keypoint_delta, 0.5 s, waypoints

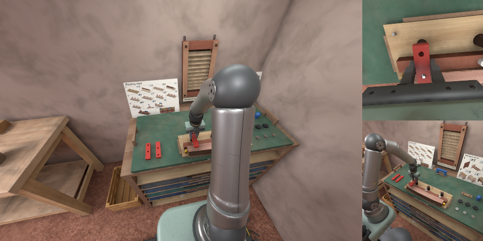R 80 606 488, 0 100 0, 98 0 18, 29. Base. Camera 719, 0 69 72, 100 0 0

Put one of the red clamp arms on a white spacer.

R500518500511499501491499498 B500500500
